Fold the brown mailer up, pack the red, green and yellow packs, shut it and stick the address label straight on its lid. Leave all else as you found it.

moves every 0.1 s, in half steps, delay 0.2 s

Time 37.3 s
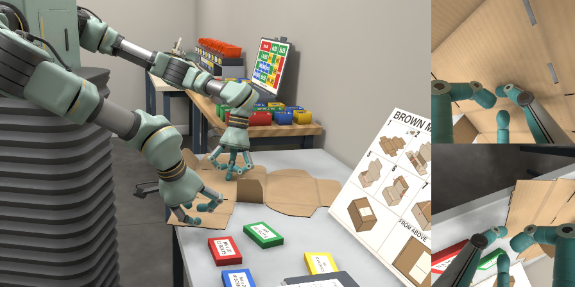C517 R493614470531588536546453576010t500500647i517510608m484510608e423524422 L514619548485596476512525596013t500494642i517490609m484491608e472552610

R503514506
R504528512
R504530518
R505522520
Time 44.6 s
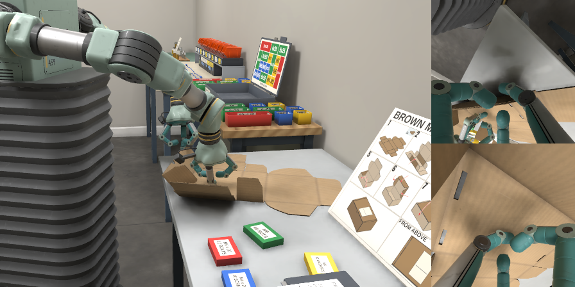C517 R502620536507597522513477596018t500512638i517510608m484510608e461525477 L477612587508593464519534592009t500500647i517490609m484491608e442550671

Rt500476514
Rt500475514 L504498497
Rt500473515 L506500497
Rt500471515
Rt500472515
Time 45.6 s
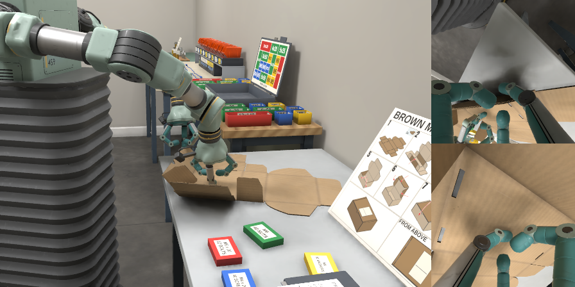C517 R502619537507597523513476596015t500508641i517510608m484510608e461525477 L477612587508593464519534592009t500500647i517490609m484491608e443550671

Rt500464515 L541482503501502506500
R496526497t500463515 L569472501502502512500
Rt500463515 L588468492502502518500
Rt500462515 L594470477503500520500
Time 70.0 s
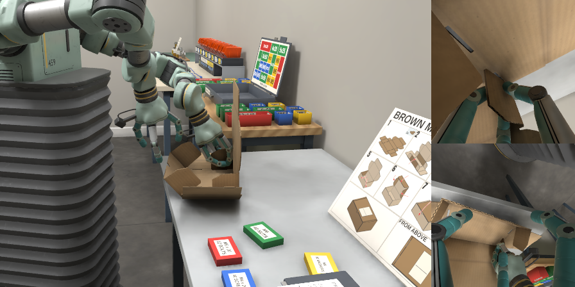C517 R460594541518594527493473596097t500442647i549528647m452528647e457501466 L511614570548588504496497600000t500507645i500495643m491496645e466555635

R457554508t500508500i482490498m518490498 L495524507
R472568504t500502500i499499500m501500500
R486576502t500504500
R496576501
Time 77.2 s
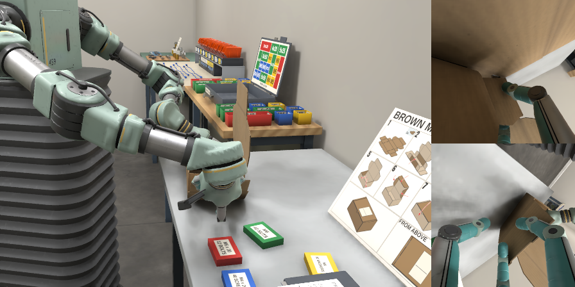C517 R506604484497563578492422562048t500468647i528516647m472516647e440547446 L511614570578563505495498600000t500506644i499493643m491495646e460564636

R499462571509500505500e502522518
R496470575506500503500e498528516
R494476577e498528516
R492484580
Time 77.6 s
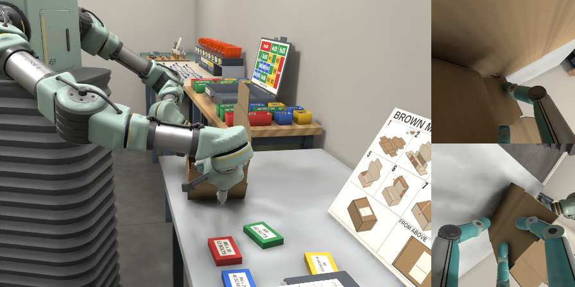C517 R506597495494559581495419559048t500468647i528516646m472516647e440550448 L511614570578562505495498600000t500506644i499493643m491495647e460564636

R494490577
R493496570498500500500
R495498557494500499500
R494500547490500499500i500501500m500501499
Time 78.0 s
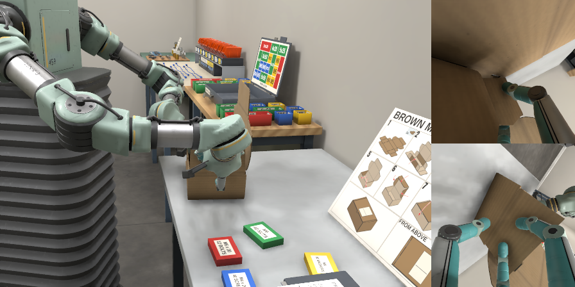C517 R505595506493558581495419558048t500468647i528515646m472515647e440554450 L511614570578562505495498600000t500506644i499493643m491495647e460564636

R495504541486500498500
R497508537480500499500
R499512534475500497500i501502501
R502514532469500498500
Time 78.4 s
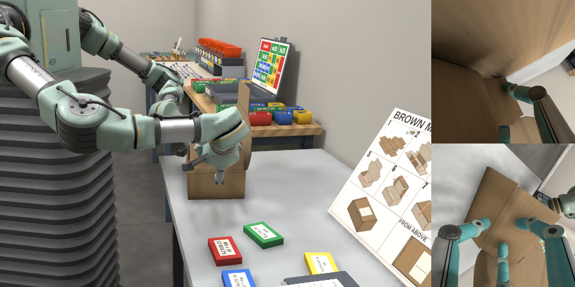C517 R505596513494562578495422562047t500468647i527515646m473516646e440554451 L511614570578562505495498600000t500506644i499493643m491495647e460564636

R506518527463500495500m500500501
R509516523459502491500i501504502
R511516519458502487500
R510514517457502483500
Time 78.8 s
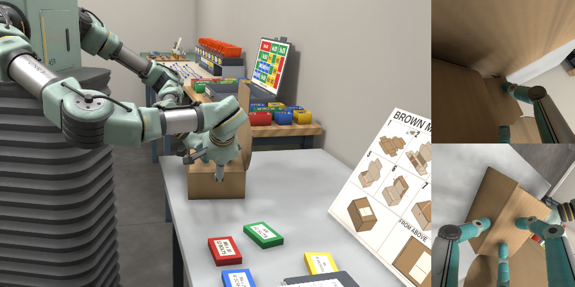C517 R505598517495574567494433574048t500468647i528515646m472516646e443551453 L511614570578562505495498600000t500506644i499493643m491495647e460564636

R508514515459502481500
R508514513459504479500
R508516511459506477500i499497500
R510524511460506475500t500501499
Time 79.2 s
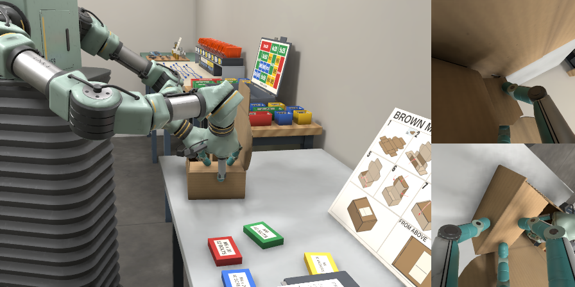C517 R507600519502587549490451587051t500467647i529520647m472516647e446547454 L511614570578562505495498600000t500506644i499493643m491495647e460564636

R510524511462506475500i498494500
R509514507473504479500i498494500
R504508503t500502500i498493499 Lm533519470
Ri498493499
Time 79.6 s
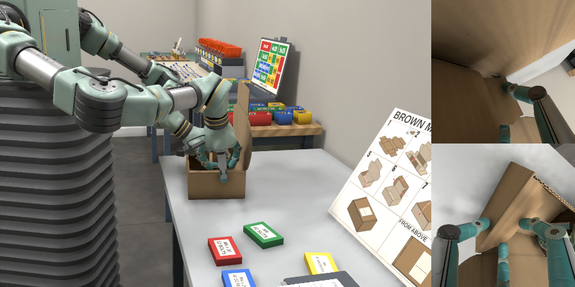C517 R508603521514594531487471595051t500467646i529520647m472516647e448546456 L511614570578563505495498600000t500506645i499493643m491495647e460564636

Rt500503500i498493499
Ri498493499
hold
Rt500504499i497493498
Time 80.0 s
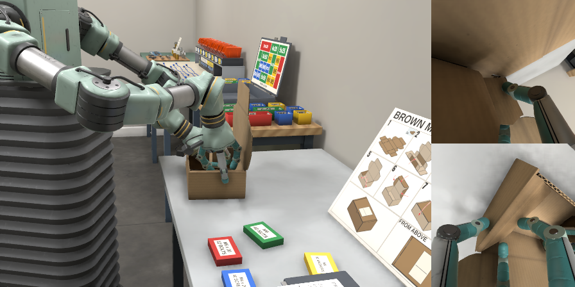C517 R509603521518595526487476596050t500467647i529518647m472516647e448546457 L511614570578563505495498600000t500506645i499494643m491495647e460564636

Rt500503499m501499499
R504508499491502495500t500501500i494495499m505497500
R512518500478504487500i496496500
R516528502465506478500i496497500
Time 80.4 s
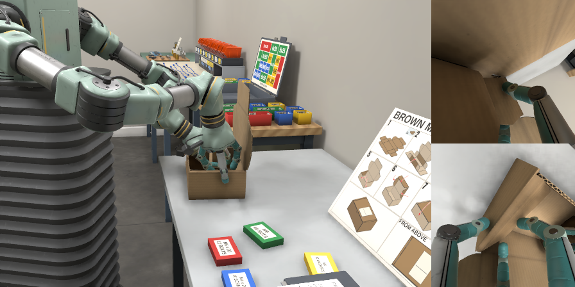C517 R509604521518595526487476596049t500467647i528517647m473516646e448546457 L511614570578563505495498600000t500506645i499494643m491495647e460564636

R516534502458510473500i496496500m505497500
R514532498459512467500i496496500m505497500
R511526494466512460500m505497500
R509516491478510457500i496495500m505497500
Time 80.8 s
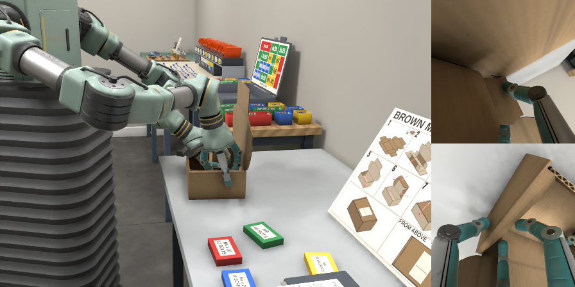C517 R512608521531595506490497599040t500467647i523515647m479512647e450546462 L511614570578563505495498600000t500506645i499494643m491495647e460564636

R507508493492506455500i496495500m505497500
R505498491505498459500i496495500m505497500
R500494488513492464500i495495499m505497500
R498490486519488473500i495495499m505497500
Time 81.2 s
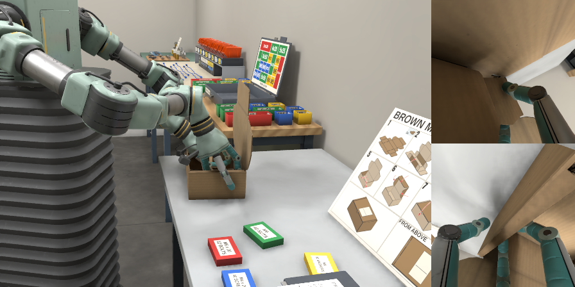C517 R513610520550587497495506600034t500468647i520514647m484509647e448551461 L511614570578563505495498600000t500506645i499494643m491495647e459565636

R498488488522486483500i494495499m505497500
R497488490521484489500i495495499m500499499
R499486490521484493500i495495499
R499488490516486496500i495494499
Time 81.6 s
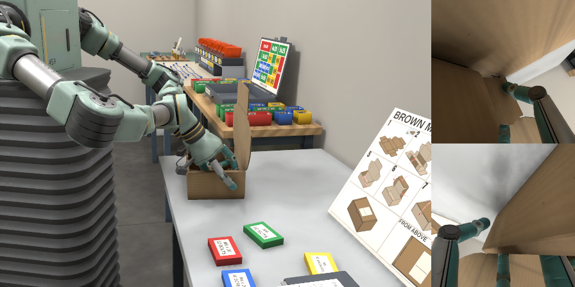C517 R514609519561579509489498599028t500468647i516512648m489508648e442554453 L511614570578563505495498600000t500506645i499494643m491495647e460564636

R499490492512492496500i494494499
R499494496i494494499
Ri493493498
Ri493493498
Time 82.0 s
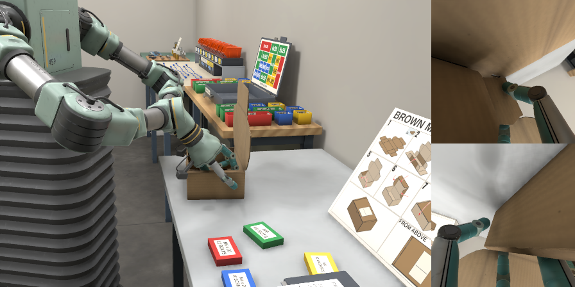C517 R513608518562576520482489598027t500468647i513510649m487507646e439554449 L511614570578563505496498600000t500506645i499494643m491495647e460564636

Ri492493498
Ri493493498
Rt500513496i484487488m514492492
Rt500524491i473481477m526485482
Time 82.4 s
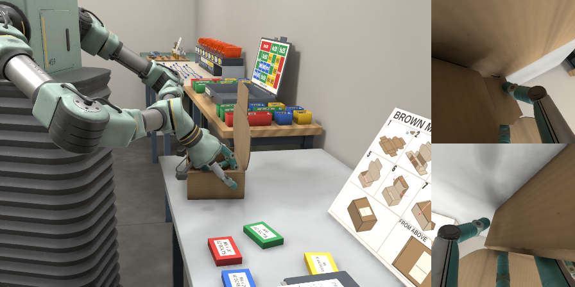C517 R513608518562576520482489598024t500468647i509509649m487507646e438554448 L511614570578563505496498600000t500506645i499494643m491495647e460564636

Rt500529486i468478467m531482473
Rt500520490i471483472m527486477
R500498500498500500500t500514493i476487480m522490484
R500504502490508501500t500504499i491495495m508496496
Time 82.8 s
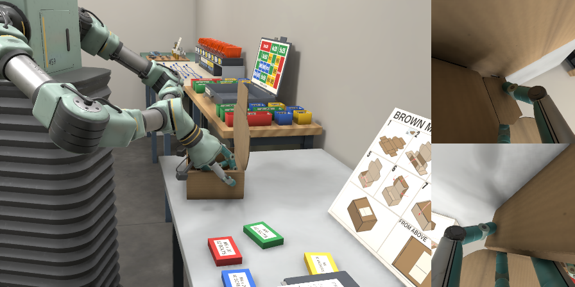C517 R513608518562576520482489598004t500481643i504501644m494501642e438554448 L511614570578563505496498600000t500506645i500494643m491495647e460564636

R503510504480516503500t500499500i501501500m499500500
R503514506472522504500t500497500i502501500m498501500e538504558
R503518506468524504500t500497500i503501500m497501500
R503514506476518503500
